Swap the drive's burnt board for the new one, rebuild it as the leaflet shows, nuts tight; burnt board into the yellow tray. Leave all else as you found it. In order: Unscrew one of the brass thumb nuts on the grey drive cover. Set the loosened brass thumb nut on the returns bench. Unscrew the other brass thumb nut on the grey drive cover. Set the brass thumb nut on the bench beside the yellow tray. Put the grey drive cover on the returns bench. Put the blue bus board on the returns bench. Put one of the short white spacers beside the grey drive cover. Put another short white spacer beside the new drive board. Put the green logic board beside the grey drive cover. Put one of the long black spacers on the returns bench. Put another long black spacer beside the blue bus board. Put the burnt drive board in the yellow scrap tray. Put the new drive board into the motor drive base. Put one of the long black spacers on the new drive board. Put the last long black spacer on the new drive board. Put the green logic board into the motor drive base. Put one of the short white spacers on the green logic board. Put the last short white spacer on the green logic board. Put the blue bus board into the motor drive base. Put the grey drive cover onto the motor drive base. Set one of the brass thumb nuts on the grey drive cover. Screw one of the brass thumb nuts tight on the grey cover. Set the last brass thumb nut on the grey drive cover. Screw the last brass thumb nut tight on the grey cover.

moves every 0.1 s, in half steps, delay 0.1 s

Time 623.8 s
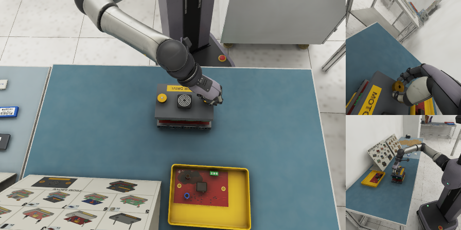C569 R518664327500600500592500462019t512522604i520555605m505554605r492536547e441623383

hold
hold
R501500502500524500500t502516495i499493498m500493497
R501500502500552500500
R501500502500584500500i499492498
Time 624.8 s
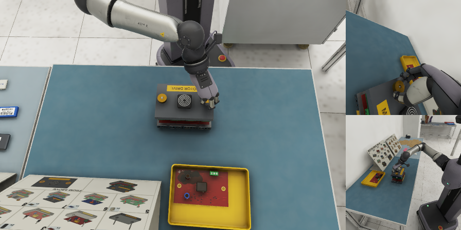C569 R517664327500600501525501403019t511523604i521555605m505555605r492536547e443620382

R501500502497632500500t504515496m499491497
R501500502497632500500e598438445
R501500502498632501500
R501500502498632501500
R503502503500632503500t504516496i498492498m500493498e613454462
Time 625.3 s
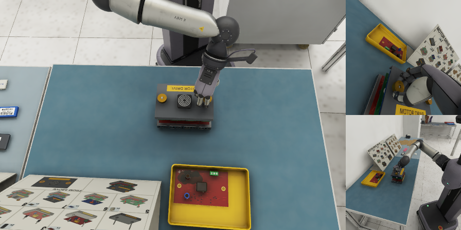C569 R517664327501600500446501416019t512522604i521554605m504553604r492536547e457609373

R503502503500628503500e616444478
R503502503500620503500e611442490
R501500502498604501500e598448499
R501500502500572500500
R503500500500540500500
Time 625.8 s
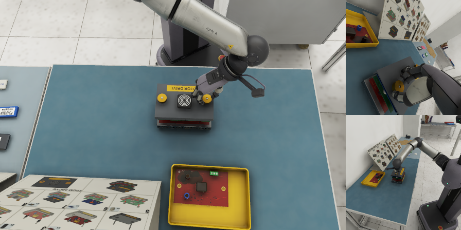C569 R517664327500600500401500483019t513522604i521555605m504553605r492536547e479599369

hold
hold
hold
hold
R501502502500488500500t501508498i499495499m500497499e502488509
R501502502500474500500t500499500i500499500m500499500e500478516
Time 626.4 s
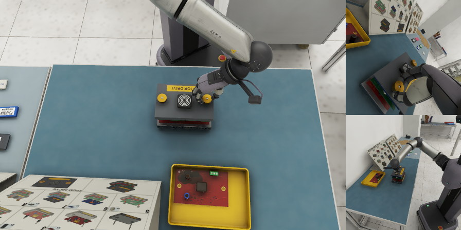C569 R517664327500600500400500495019t512522604i521555605m504553605r492536547e483597369

R500502500500444500500t500498500i500501500m500502500
R500502500502416499500t500497500i500503500m500503500
R501500502502388499500t500497500i500504500m500504500e429486528
R501498502500374500500t500495500i500506500m500507500r500499502
R503498503500364500500m501506500r500498505e385522532
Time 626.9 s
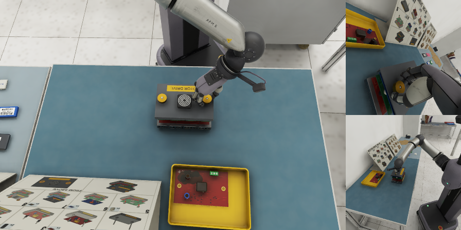C569 R517665327500600500410500455025t513519604i521558606m504556605r492536547e478593373

R503498503500362500500t500498500i499503500m501504500r500498506
R504498505500360500500t500501500r500498505e367566540
R504498505497362500500t500501500i499500500r500500504
R504498505497360500500r500500503e380618539
R503498503497360500500e400630535
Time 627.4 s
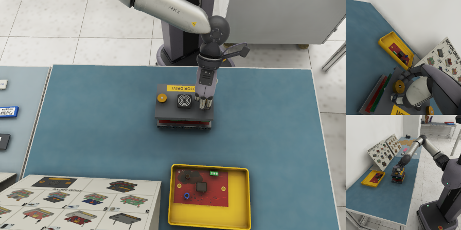C569 R517665327500600501495501400033t513516604i520562606m505562605r492534554e449605382

R501498502497362500500
R499498498497366500500
R500498500497368500500
R502498499497370497500
R502496499497370497500
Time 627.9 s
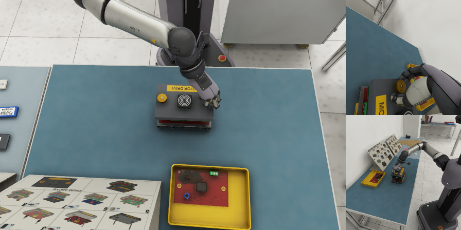C569 R517665328499600501579502438033t513516604i520562606m505562605r492534555e440620385

R503496497497366497500
R504496499497362497500
R506496500500360497500
R507496502502358496500
R507496502502358496500
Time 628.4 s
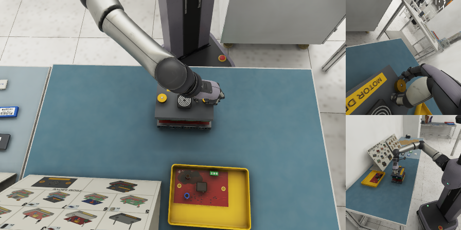C569 R517665327498600500598502517033t513516604i520562606m505562605r492534555e449614377

R507496502502368496500
R505496503500382497500
R504498505502414499500
R503498503500448500500
hold
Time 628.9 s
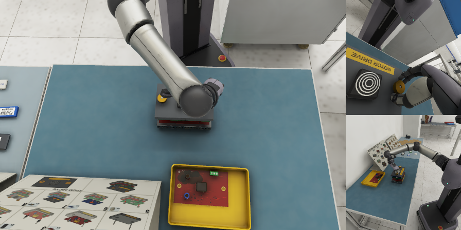C569 R517665327500600500546500589033t513516604i520562606m505562605r492534555e471612366

R500498503500492500500
R500498503
hold
Rt500505500i500494500m500495500
R500498500
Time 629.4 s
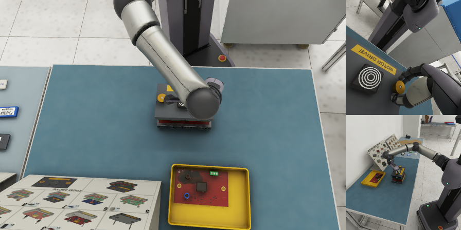C569 R517665327500600500541500591033t513517604i520562606m505562605r492534555e472612365

R502498499500504500500i500494500m500495500
R502500499500514500500t500504500i500494500m500495500
R501500502500530500500t500504500i500498499m500499500e473506508
R500500500498560501500t500499500i500497499
R500500500498590501500t501506498i499495498m500497498r500500499
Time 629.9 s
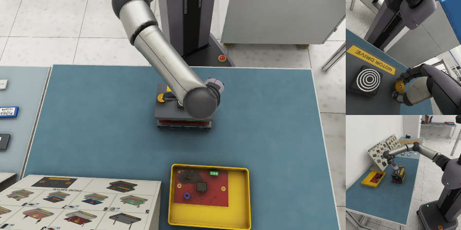C569 R518665327500600500550500587023t512521605i520557606m505557606r492534555e470612366

R500498500500616500500t502512497i499491498m500493498r500500497
R500498503499630498500t502516495i498489497m500491497
R500498503499636498500
R501498502500638497500i498489497r500500498e404530569
R501498502499638496500r500500498
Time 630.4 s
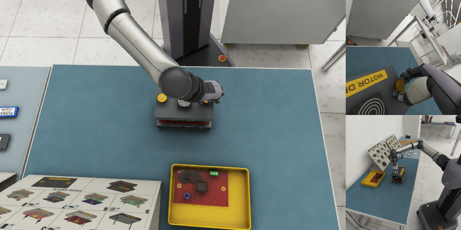C569 R517665327498600500597502523019t512524604i520556606m505556605r492534553e453613375

R501498502499636496500i499488497r500500498
R504498502497632497500t502513496r500500498
R504498502497628497500e474526522
R504498502497630497500r500500498e490516506
R503496500497636497500
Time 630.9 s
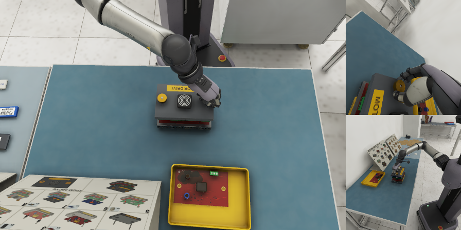C569 R517665327498600501576502435019t511523604i521555606m506555605r492534550e440618385

R503496500496640498500
R503496500494640500500t504515496i497490497r500501499
R503498500496640501500
R502498499496640501500
R502498499496642501500
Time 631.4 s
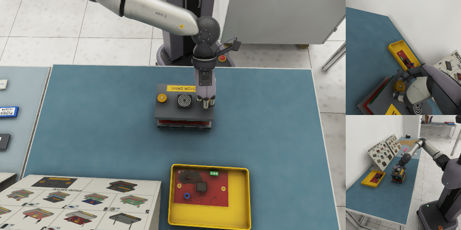C569 R517665327500600502490502400019t511523604i520555606m505555605r492535548e448608380

R500498500497640503500t505516496r500501499
R500498500497640503500
R503498500498638501500e611486463
R503498500500630503500t504517495m500496498
R503498500500614503500e590492482
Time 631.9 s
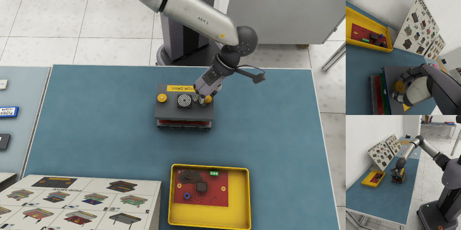C569 R517665327501600500408501461019t512522604i520554605m505554605r492536547e476597371

R503498500500580503500
hold
hold
R500498500500506500500
hold
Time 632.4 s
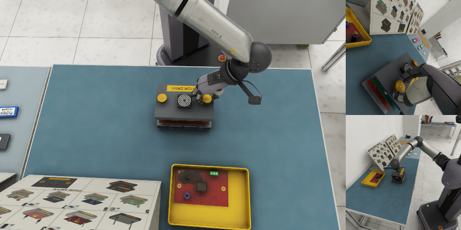C569 R517665327500600500400500495019t511522604i520555605m505555605r492536547e484595370

hold
R502498499500490500500t503509498i499495499m500497499
R502498499500474500500t500501500i500499500m500499500
R500498500500444500500t500499500i500501500m500501500
R500498500500414500500t500497500i500502500m500503500
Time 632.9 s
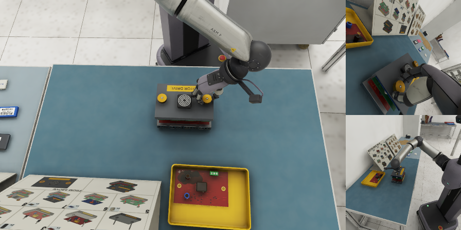C569 R517665327500600500401500483022t511521604i520556606m505555605r492536547e483595371

R500498500500388500500t500497500i500504500m500504500
R501498502500372500500t500496500i500506500m500505500r500499502e406500532
R503498503500364500500t501496500r500499504
R503498503498362501500r500499504
R503498503498362501500t501499500r500499505e370556543
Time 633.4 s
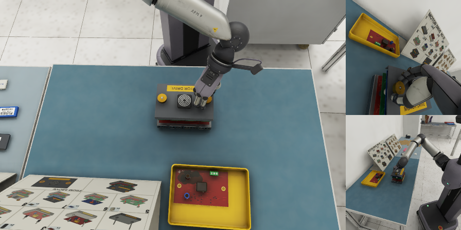C569 R517665326500600501449501414033t512516604i520562606m505561605r492535550e464594377

R504498505498360501500t500501500r500499504
R504498505500360500500t500501500r500499504e377616539
R503498503497360500500e394636534
R501498502497364500500
R499498498497366500500
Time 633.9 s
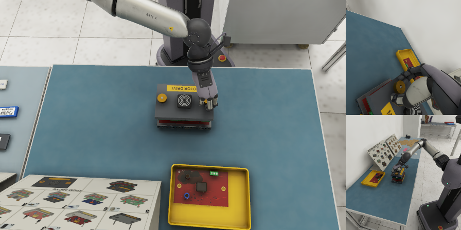C569 R518665327500600501543501410033t512516604i520562606m505561605r492533555e442615384

R500498500497368500500
R502496499497370497500
R502498499497368497500
R502496499497366497500
R504496499499362496500
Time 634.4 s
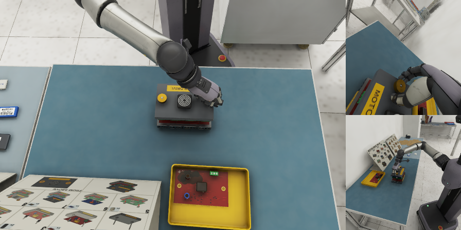C569 R517665327498600501595502470033t512516604i520562606m505561605r492533555e441618384

R506496500499360496500
R507496502500358497500
R507496502500358497500
R507496502502368496500
R505498503503382497500
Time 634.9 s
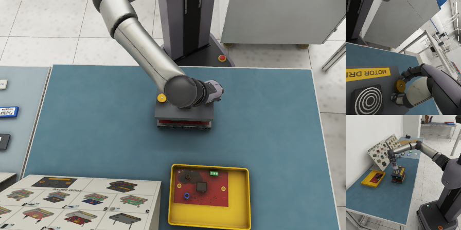C569 R517665327499600499578502562033t512516604i520562606m505562605r492533555e458612372

R504498505502414499500
R503498503500448500500
hold
hold
hold
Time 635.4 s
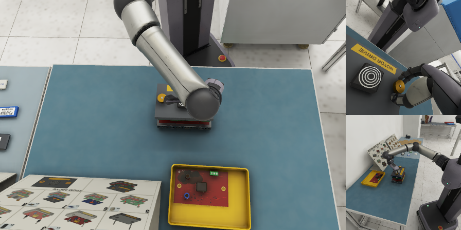C569 R517665327500600500541500591033t512516604i520562606m505562605r492533555e472612365

hold
Rt500505500i500493499m500495500
hold
Ri500494500
Rt500504500i500501500m500495500
Rt500504500i500501500m500501500
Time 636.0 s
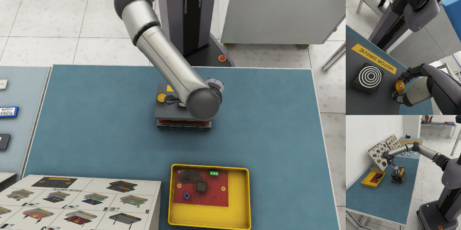C569 R518665327500600500541500591023t513521604i520558606m505557606r492533555e472612365

Rm500501500
Rt500504499i500495499m500497499
Rt501509497i499492498m500492497r500500498
R500498503500504500500t501510497i499491498
R500498503500514500500r500500497
R500498503500530500500i499493499e473508508
R500498503500560500500r500500498
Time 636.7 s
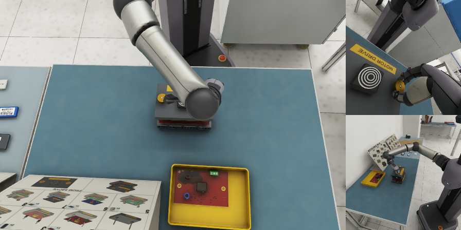C569 R518665327500600500547500588020t512523604i520556605m505556605r492534552e470612366

R498498501500590500500m500494499r500500498
R498498501500614500500t503512497r500500498
R500498500499630498500t503513496i499492498m499493498r500500498
R501498502499636498500t504515496i499491498m499491497r500500498
R501498502500638497500r500501498
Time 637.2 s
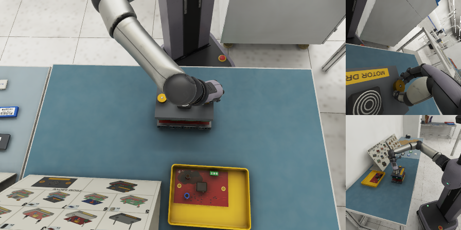C569 R517665327498600499591502541019t511524604i520557606m505556605r492534550e457613372

R501498502500638497500i498490497e418534564
R503500503499636496500m500492497r500501499
R503500503497632497500
R504498502497628497500e473526524
R504498502497630497500r500501499e493518504
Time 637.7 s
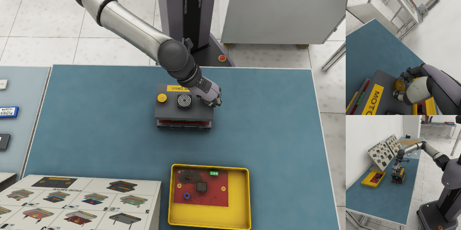C569 R517665327498600501586502450019t512524604i520557605m505555605r492535548e441618384

R504498502497636497500
R503498500496640498500e537458473
R503498500494640500500
R503498500496640501500
R502498499496640501500
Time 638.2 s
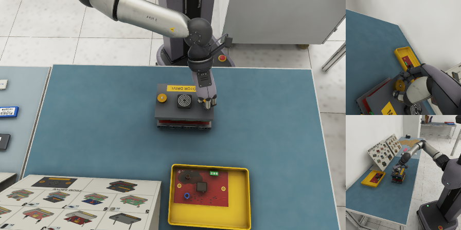C569 R517665327500600502510502400019t512524604i520556605m505555605r492536547e444614382

R502498499496642501500
R502498499497642503500
R502498499497642503500
R503498500498640504500t504516495i499492498m500495498e612484460
R503500500500628503500e602488471
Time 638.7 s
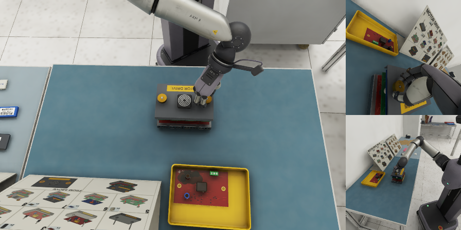C569 R517665327501600500417501445019t511522604i520555605m505553605r492536547e472598372

R503500500500614503500e596480485
R503498500498580501500
hold
R502498499
hold
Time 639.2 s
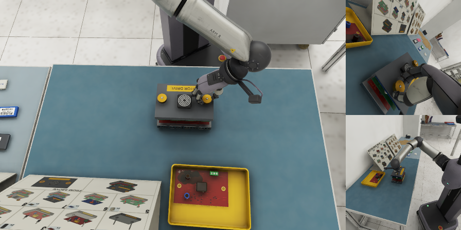C569 R517665327501600500400501493019t511523604i520555605m505554605r492536547e483596370

hold
hold
R502498499501490502500t503509498i499495499m500497499
R502498499501476502500t500501500i500499500m500499500
R500498497498446501500t500499500i500501500m500501500
R502500499498416501500t500497500i500503500m500503500
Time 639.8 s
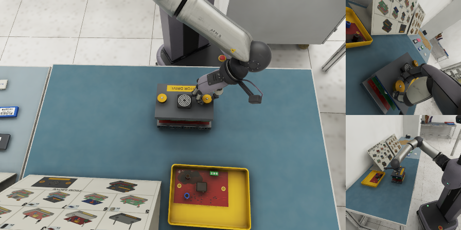C569 R517665327500600500401500490020t511522604i520556606m505555605r492536547e483596370

R500498500500388500500t500497500i500504500m500504500
R501498502501372502500t501496500i500505500m500505500r500499502e406500532
R501498504500364500500t501496500r500499504
R501498504500362500500t501497500m501503500r500498505
R503498503498362501500t501499500r500499505e370556543
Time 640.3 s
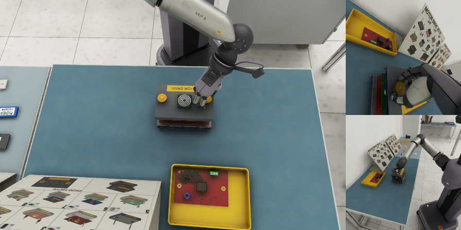C569 R517665326500600501433501426031t512517604i520561606m505560605r492535549e469594375

R504498505498360501500r500499504
R504498505497360500500t500501500r500500503e381608541
R505498503499360498500e397632535
R501500502497362500500
R499500498497366500500
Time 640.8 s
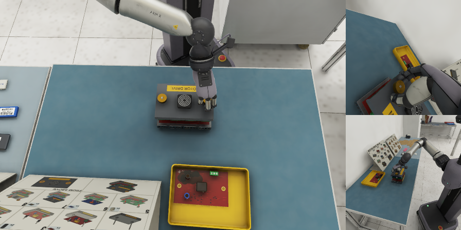C569 R518665327500600501525501403032t513516604i520562606m505562605r492534555e445610383

R499498498497368500500
R502496499497370497500
R502496499497370497500
R502496499497366497500
R503496500497362497500
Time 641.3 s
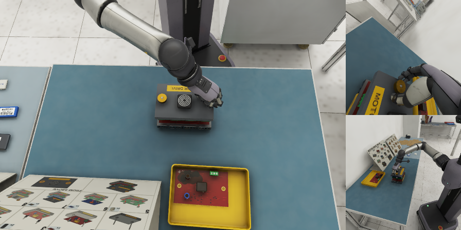C569 R517666327498600501595502470032t512517604i520562606m505562605r492534555e443617382

R506496500499360496500
R507496502502358496500
R507496502502358496500
R507496502500368497500
R505498503500382497500
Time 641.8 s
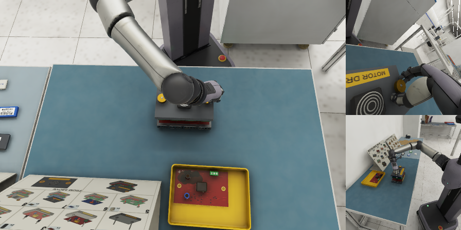C569 R517665327499600500584501554032t512517604i520562606m505562605r492534555e458613371

R503498503502414499500
R503498503502450499500
R501498502500478500500
hold
hold
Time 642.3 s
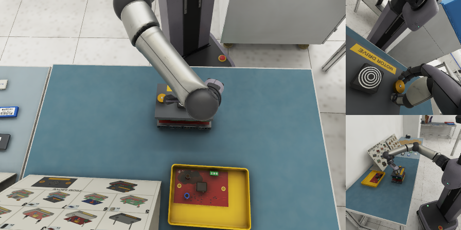C569 R518665327500600500542500591032t512517604i520562606m505562605r492534555e472612365

hold
Rt500505500i499494500m500495500
hold
Rt500505500i500494500m500495500
Rt500504500i500499500m500495500
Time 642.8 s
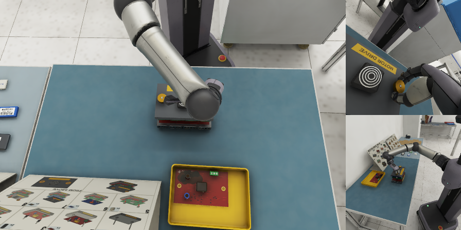C569 R518665327500600500541500591024t513521604i520558606m505558605r492534555e472612365

Rt500504500m499500500
Rt500502499i499496499m500499499
Rt501508498i499492498m500496498r500500499
Rt501513496i499489497m500492497r500500497
R501498502500502500500t501512497i499491498
R501498502500512500500t501510497i499492498m500494498
R501498502500530500500r500500498
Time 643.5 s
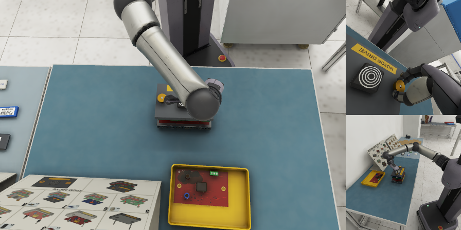C569 R518665327500600500542500591020t513523604i521556605m505556605r492534552e472612365

R498498501500560500500r500500498e448506519
R498498501500590500500r500500498
R498498501500614500500t502512497i498492498m499493498r500500498
R500498500500630500500t502514496i498491497r500500498
R500498500499638498500t503515496i498490497m500492497r500501498
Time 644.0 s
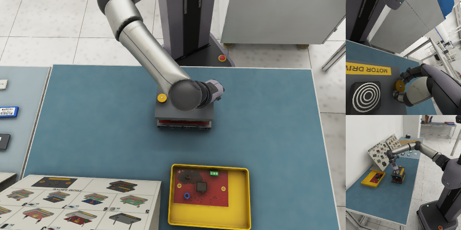C569 R517665327499600500582501558020t512523604i521556606m505557605r492534550e461613370

R501498502500640497500m500492497e404530569
R501498502499638496500t502513496i498489497r500501499
R501498502499634496500r500501499
R504498502497630497500
R504498502497628497500e473528524
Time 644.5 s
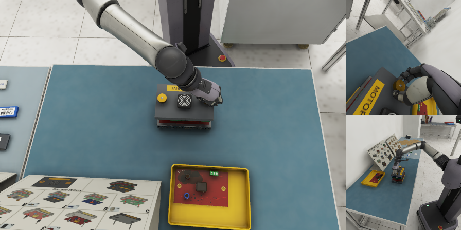C569 R517665327498600500594502466019t512524604i521557606m505556605r492535548e443617383

R504498502497632497500e490516506
R503498500497636497500
R503498500496640498500
R503498500497640500500t504514496i498489497r499501499
R502498499496640501500
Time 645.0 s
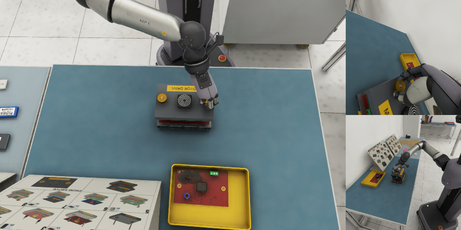C569 R517665327500600502529502404019t511524604i520556605m505555605r492535547e442616384

R502498499496640501500
R502498499496640501500
R502498499497640503500
R503498500497640503500t504516495m500495498
R503498500498640501500e611486463
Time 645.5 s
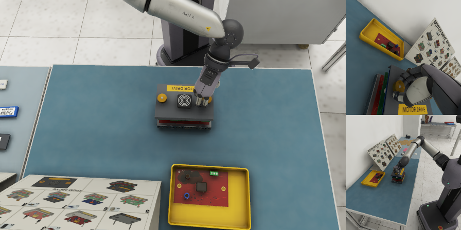C569 R517665327500600501429501430019t511522604i520555605m505554604r491536546e468597373

R503498500498630501500
R503498500498614501500e587492484
R503498500498578501500
R503498500500544500500t506516496i499492498m500496499
R502498499500518500500
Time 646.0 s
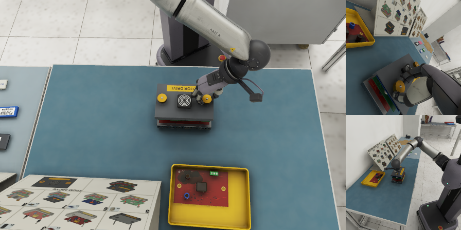C569 R517665327500600500400500492019t511523604i520555605m505555604r491536546e484596370

hold
hold
hold
R501500502
hold
Rt506516495i498490497
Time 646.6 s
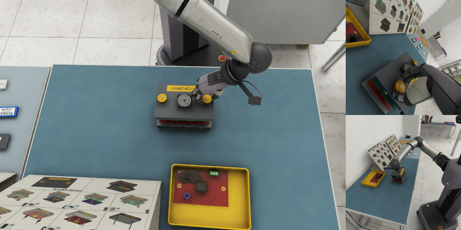C569 R518665327500600500400500495019t511523604i520556606m505555605r491536546e484596370

hold
R501498502500500500500
hold
hold
hold
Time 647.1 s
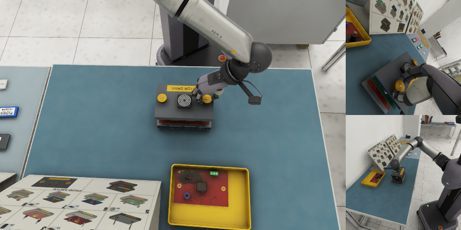C569 R518665327500600500400500495019t512523604i520556606m505555605r491536546e484596370

R500498500500490500500t504512497i499492498m500496499
R500498497500474500500t501504499i500497499m500499499
R500498497500444500500t500499500i500501500m500501500
R500498497500416500500t500498500i500502500m500502500e446490518
R502498499500390500500t500497500i500503500m500504500
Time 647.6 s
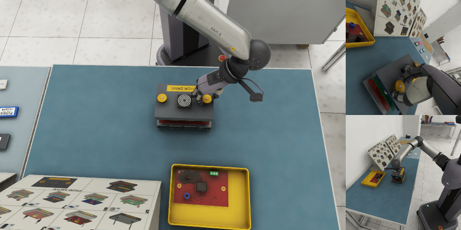C569 R517665327500600500402500482021t512522604i520557606m505555605r491536546e483595371

R501500502500374500500t500497500i500505500m500504500e402504531
R501500504500364500500t500496500m500505500r500499504
R501498504500362500500t500497500r501497505
R503498503500360500500r501498506e371558544
R504498505500360500500t500499500r501499505
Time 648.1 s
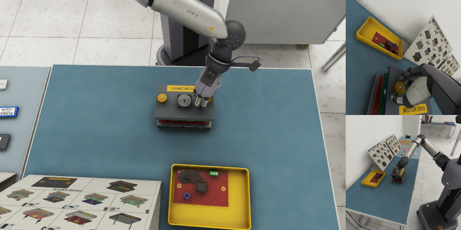C569 R517665326500600501449501414032t512517604i520562606m505561605r491535549e464596377

R504498505497360500500t500501500m501500500r500500504e383608542
R503498503497360500500t500501500e398620539
R501498502497362500500
R502498499497366500500r500500501e456586517
R502498499496368498500
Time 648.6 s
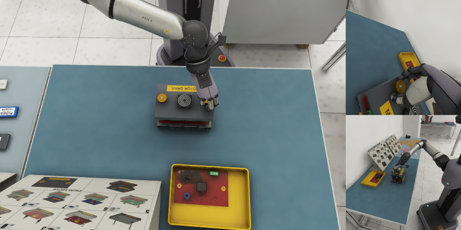C569 R517665327499600502543502410032t513517604i520562606m506562605r492534555e442615384

R499498498499370498500
R499498498497370497500
R502496499497366497500
R504496499499362496500
R506496500500360497500
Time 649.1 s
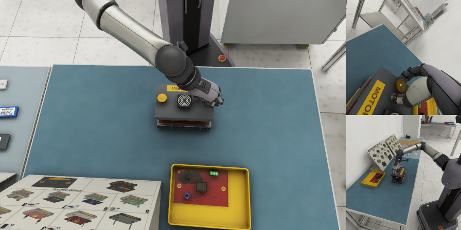C569 R517666327498600501598502479032t513517604i520562606m506562605r492534556e443618382

R507496502500358497500
R507496502500358497500
R507496502502368496500
R505498503502382496500
R504498505502414499500
